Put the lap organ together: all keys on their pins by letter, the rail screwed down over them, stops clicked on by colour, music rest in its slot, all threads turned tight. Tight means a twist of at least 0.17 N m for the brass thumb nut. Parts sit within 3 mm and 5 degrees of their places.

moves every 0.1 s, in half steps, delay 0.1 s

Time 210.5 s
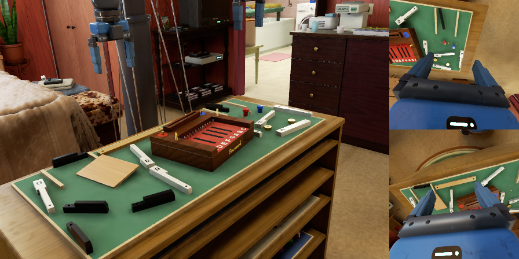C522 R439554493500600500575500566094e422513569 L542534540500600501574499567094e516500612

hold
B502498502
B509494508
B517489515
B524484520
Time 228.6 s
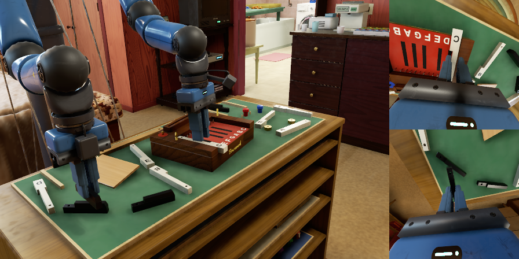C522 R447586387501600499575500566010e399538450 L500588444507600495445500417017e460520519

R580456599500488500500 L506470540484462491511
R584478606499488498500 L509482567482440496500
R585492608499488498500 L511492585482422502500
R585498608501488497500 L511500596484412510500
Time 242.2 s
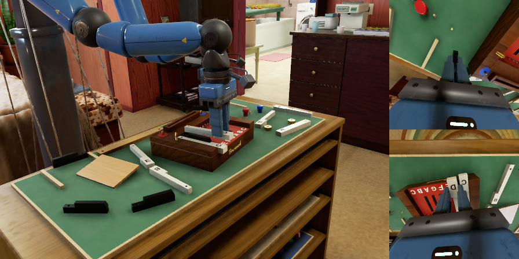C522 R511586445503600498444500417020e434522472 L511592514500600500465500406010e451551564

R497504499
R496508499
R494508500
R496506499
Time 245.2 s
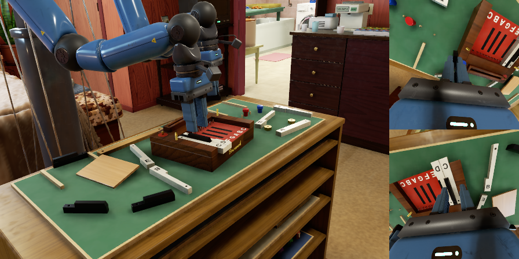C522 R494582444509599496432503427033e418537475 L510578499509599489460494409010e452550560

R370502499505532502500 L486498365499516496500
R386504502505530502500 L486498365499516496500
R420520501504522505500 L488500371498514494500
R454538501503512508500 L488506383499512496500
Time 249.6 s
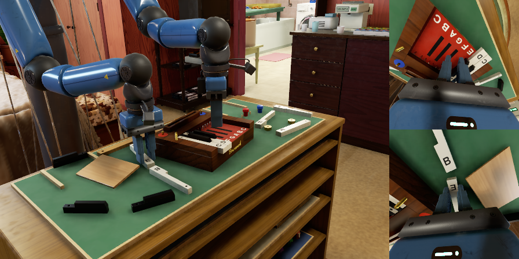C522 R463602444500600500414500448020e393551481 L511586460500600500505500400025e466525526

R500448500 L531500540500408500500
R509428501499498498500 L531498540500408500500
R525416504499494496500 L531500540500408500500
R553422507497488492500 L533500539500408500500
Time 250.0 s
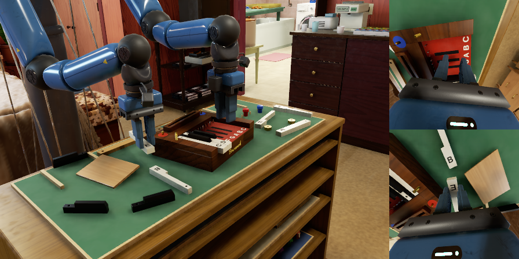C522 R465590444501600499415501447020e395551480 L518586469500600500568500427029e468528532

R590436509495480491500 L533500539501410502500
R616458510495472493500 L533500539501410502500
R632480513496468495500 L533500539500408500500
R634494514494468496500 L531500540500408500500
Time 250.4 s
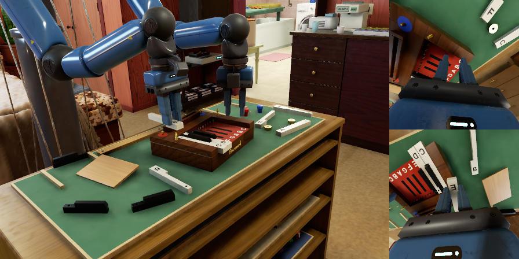C522 R486578446507600497426503433020e408544477 L525586478500600500599500487029e471530536

R630498514494470496500 L531500540500408500500
R606500511497474497500 L531498540500408500500
R575502508497482499500 L531498540501408502500
R544514504498490501500 L531500540501408502500
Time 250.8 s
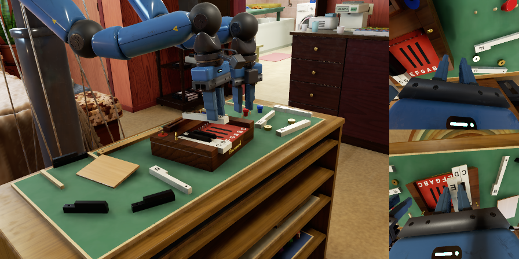C522 R511578449508600496441502419020e429529475 L532586486500600500584500554029e473532541

R515534501501496504500 L530500538500408500500
R500542500505498507500 L529498541500408500500
R497536499503500508500 L531498540500408500500
R498522501 L530500538500408500500
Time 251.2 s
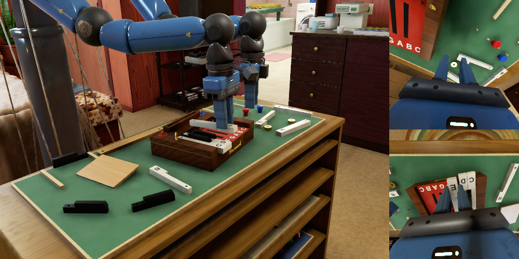C522 R515584449505600497444500417020e435521474 L539586495500600500529500596029e476532545

R499510503501500502500 L533500539500408500500
L531498540500410500500
L531498540500410500500
L530508538500412500500
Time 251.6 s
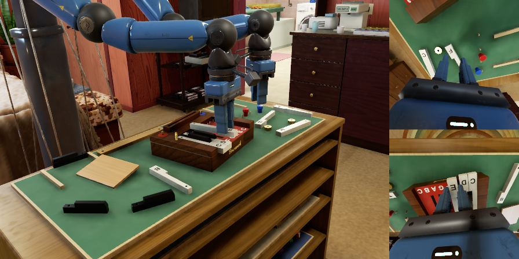C522 R515587449503600498444500417020e437519474 L546586504500600500461500592029e479532548

L527522533500420500500
L520536527500438500500
L512544517500462500500
L505538509500480500500
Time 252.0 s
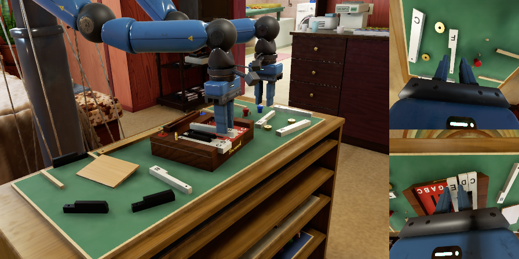C522 R515587449503600498444500417020e437519474 L551592511500600500420500560029e482531551

L501520502
L500506500
hold
hold
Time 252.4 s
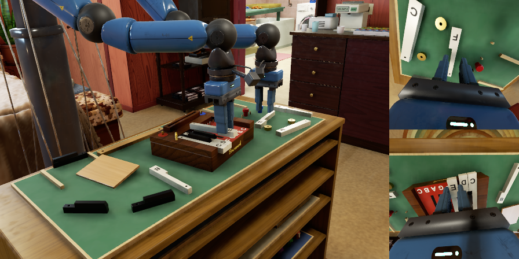C522 R515587449503600498444500417020e437519474 L552596511500600500417500555029e483530552

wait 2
R497502499 L499504498
R496504499 L501510496
R494506500 L501518496
R495508498 L499526498
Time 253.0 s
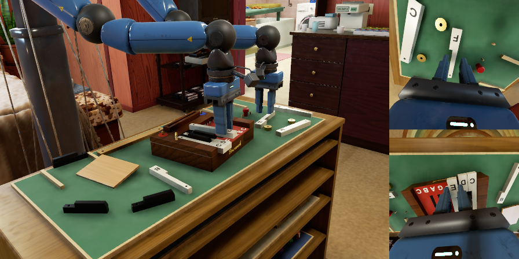C522 R514587449503600498444500417020e436520474 L552598511500600500417500555029e483530551

R497508497 L499524498
R497506499 L499516498500500500472
R498508501 L500506500
R498510501
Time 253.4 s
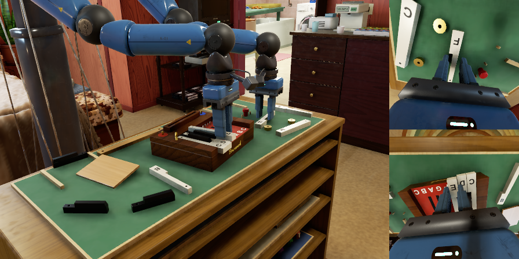C522 R513589449503600498444500417020e436520474 L552602510500600500417499555029e484529550

R500510500
R500508500
R500504500
hold
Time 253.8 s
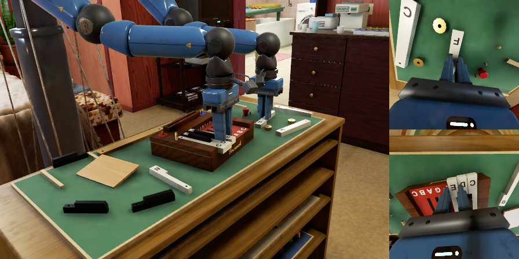C522 R513591449503600498444500417020e436520473 L552602510500600500417500555011e484529550

hold
R500500500500500500510 L500494500
R500500500500500500505 L497482499500502500500
L496458495500510500500
L493438492500524500500
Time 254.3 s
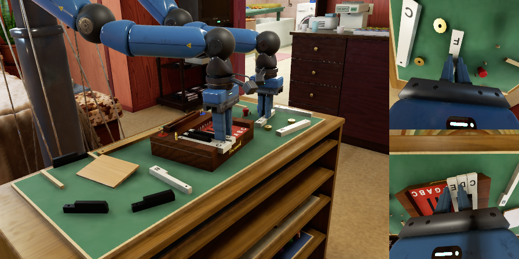C522 R513591449503600498444500417020e436520473 L552600510500600500417500556011e484529551

L485428482499548498500
R500496500 L478428474499568498500
R499482498500502500500 L472448469502582499500
R497470499500506500500 L471472466502588499500
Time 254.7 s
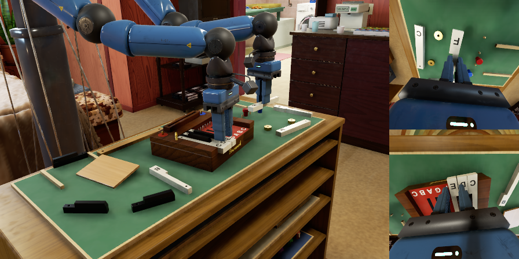C522 R514591449503600498444500417025e436520473 L549586507501600499440501580011e481531550

R494474494502522499500 L471490466500590500500
R489484487502542499503 L471496466499592498500
R484492480502564499500 L471498466499592498500
R482498474502580499500 L470500464501592497500
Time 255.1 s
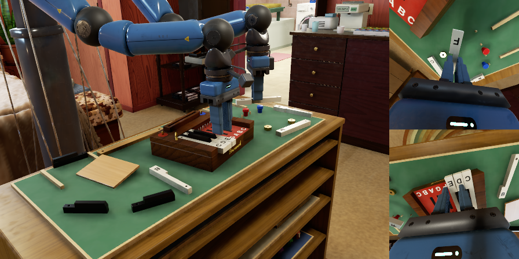C522 R512586447503600498430501428025e435522473 L543582499501600499504501600011e478532547

R479500471504588499500 L472500463501592497500
R479500471504592499500 L472500463501592497500
R479500471504592499500 L471498466501592497500
R479498471502592499500 L471498466501592497500
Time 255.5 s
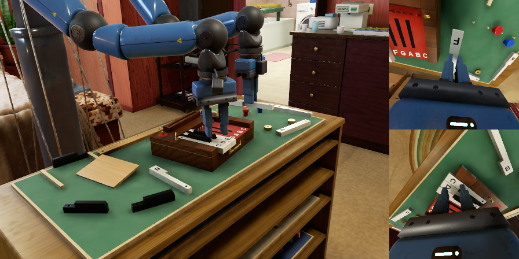C522 R508586441503600498401502485028e432524470 L536582491502600499568500574011e475532544

R477498472502592499500 L471500466501592497500
R478500474502592499500 L471500466501590497500
R479500471502592499500 L471498466501590496500
R479498471502592499500 L473498465501592496500
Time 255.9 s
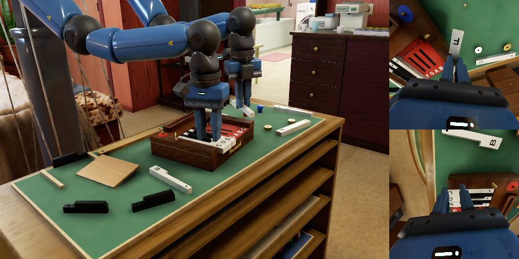C522 R504586435502600498415503552028e429526468 L530582483502600498599498513011e472532540

R479498471502592499500 L471500466503592497500
R479500471502592499500 L471500466503592497500
R479500471502590499500 L471498466502592495500
R477500472502590499500 L471498466502592495500
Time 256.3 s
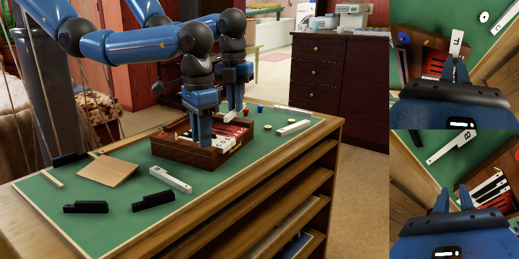C522 R499586428502600498468502595028e426527465 L524582476503600498584496447011e469532537

R477500472502592499500 L471498466502592495500
R480500473502592499500 L470500464503592497500
R479498471502592499500 L471500466503592497500
R479498471502592499500 L471498466502590495500
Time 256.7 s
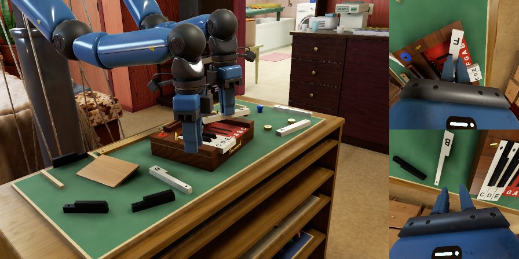C522 R494586422501600499536501593028e424528462 L517582468505600497530496405011e466531533

R479500471502592499500 L473498467502588495500
R479500471502592499500 L474500469503584497500
R477498472502592499500 L479504476503566497500
R477498472500592500500 L485508482501546497500
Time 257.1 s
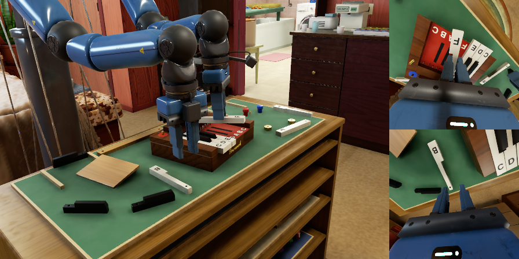C522 R490586416501600499588499548028e422528459 L511582460505600496464498407011e464529529

R480500473500592500500 L492514490499524498500
R480500473502592499500 L497516497500508500500
R479498471502592499500 L500512500500502500500
R479498471501592502500 L500502500
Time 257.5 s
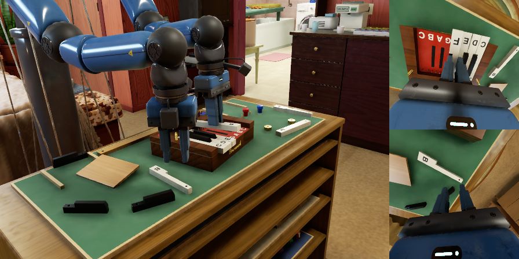C522 R485586410501600500598499480028e420528457 L509585458505600496445500417011e463528528

R480502473501590502500
R481508475500584500500
R484524478500570500500
R488540485500550500500
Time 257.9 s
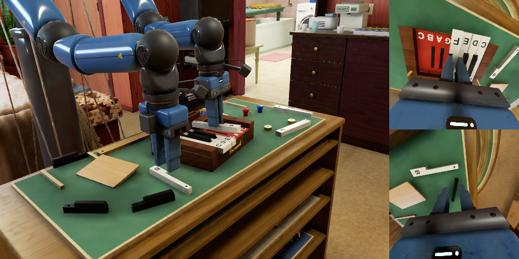C522 R481586403500600500564500423028e418528453 L509586458506600496445499417011e463528528

R495538491500528500500
R497528497500512500500
hold
R500502500
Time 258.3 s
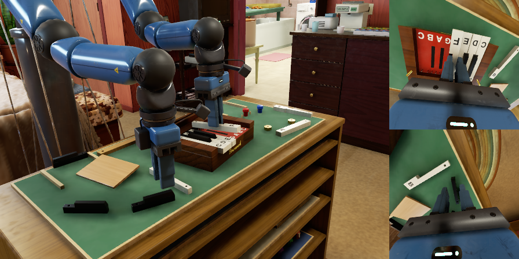C522 R479594401500600500543500410028e418526452 L509586458505600496445500417011e463528528

hold
hold
R498504501 L500504500
R496510499 L497508499
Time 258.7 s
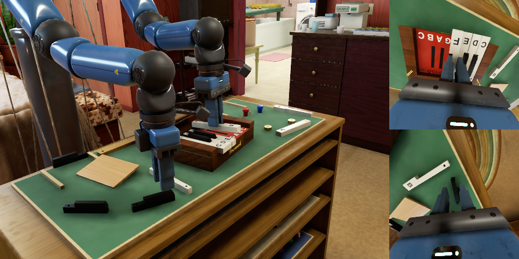C522 R479595401500600500543500410028e418526452 L509586458505600496445499417011e463528528

R496520499500502500500 L496508499
R496526499 L496506499
R498524501 L496506499
R500516500500500500472 L497506499
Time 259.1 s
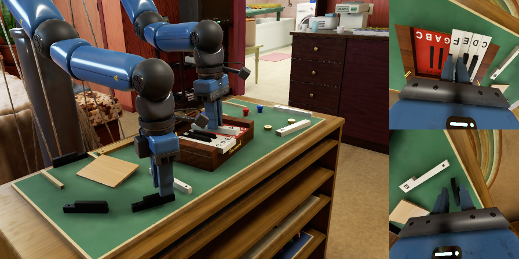C522 R478599401500600500542500409028e418526451 L509587458505600496445500417011e463528528

R500508500 L499508498
L500510500
L500510500
L500508500
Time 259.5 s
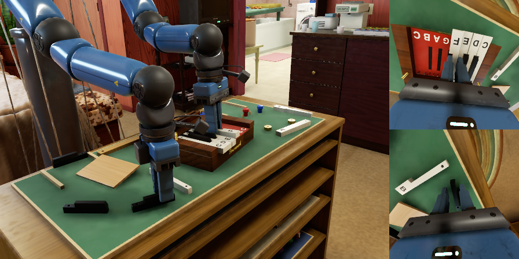C522 R478601401500600500542500409022e419526451 L508589457505600496445500417011e463528528

hold
hold
hold
L500500500500500500510
L500500500502500499505
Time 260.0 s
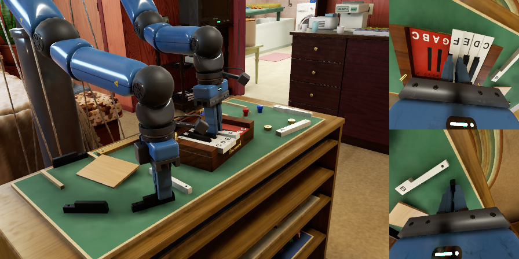C522 R478601401500600500542500409010e419526451 L509591457505600496445500417011e463528528

hold
hold
hold
hold
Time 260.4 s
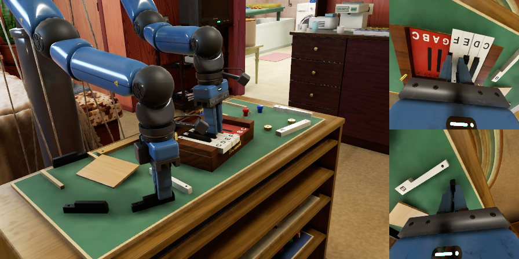C522 R478601401500600500542500409010e419526451 L509591457506600497445500417016e463528527

R500496500
R500490500
R501472504500496500500
R503446508500484500500 L501498502
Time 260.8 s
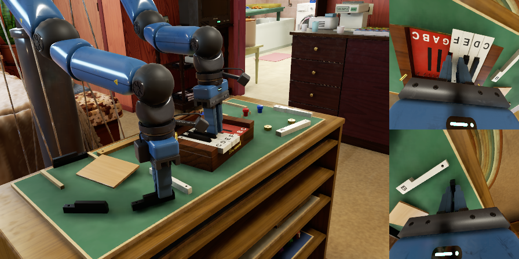C522 R478600401500600500542500409010e419526451 L509591457506600497445500417016e463528527

R507430514500464500500 L501488502498500501500
R511426524500442500500 L499472503497498499500
R515438531500424500500 L497466503495486498500
R519462536500414500500 L494472506489470498500
